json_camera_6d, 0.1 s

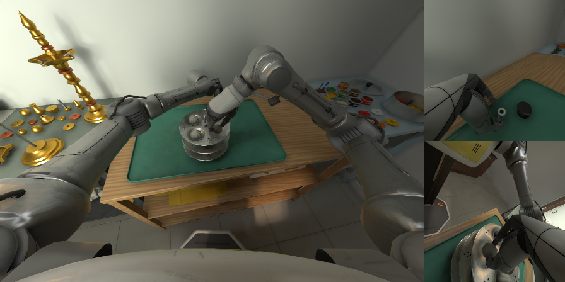R 21 -52 504, -12 44 89, -88 38 -31, 14, tips 15 30 134, 16 72 135, 7 48 70, -11 46 62. L 70 -233 825, 49 63 60, -23 76 -61, 19, tips 14 -26 134, 16 -75 135, 7 -47 80, -11 -43 72. Camera 537, 0 -63 -78
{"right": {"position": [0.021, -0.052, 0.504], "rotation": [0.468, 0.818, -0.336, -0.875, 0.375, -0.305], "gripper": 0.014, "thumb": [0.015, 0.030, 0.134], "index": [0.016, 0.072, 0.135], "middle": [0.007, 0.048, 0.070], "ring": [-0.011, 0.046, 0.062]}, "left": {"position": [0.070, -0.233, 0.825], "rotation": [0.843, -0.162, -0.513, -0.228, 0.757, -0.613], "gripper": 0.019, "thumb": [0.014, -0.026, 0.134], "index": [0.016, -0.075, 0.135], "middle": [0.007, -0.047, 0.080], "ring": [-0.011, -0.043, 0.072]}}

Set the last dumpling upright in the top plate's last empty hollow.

{"right": {"position": [0.020, -0.047, 0.510], "rotation": [0.467, 0.818, -0.335, -0.875, 0.375, -0.306], "gripper": 0.000, "thumb": [0.015, 0.036, 0.133], "index": [0.017, 0.065, 0.134], "middle": [0.007, 0.048, 0.070], "ring": [-0.011, 0.046, 0.062]}, "left": {"position": [0.077, -0.224, 0.833], "rotation": [0.843, -0.161, -0.513, -0.227, 0.757, -0.612], "gripper": 0.019, "thumb": [0.015, -0.025, 0.134], "index": [0.016, -0.075, 0.135], "middle": [0.007, -0.047, 0.080], "ring": [-0.011, -0.044, 0.071]}}
